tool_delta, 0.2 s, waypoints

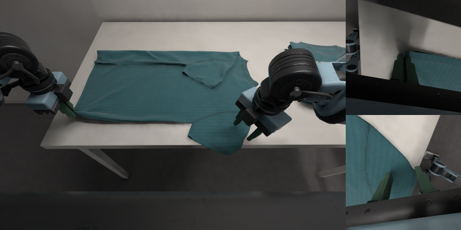R 214 394 204, 0 100 0, 47 0 -88, 48. L -326 396 265, 0 100 0, -1 0 100, 4. Base. Head 0 57. Camera 1230, 0 84 54, 100 0 0

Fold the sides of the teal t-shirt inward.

R500500500500500483500 L500500500500500501499 B500500500
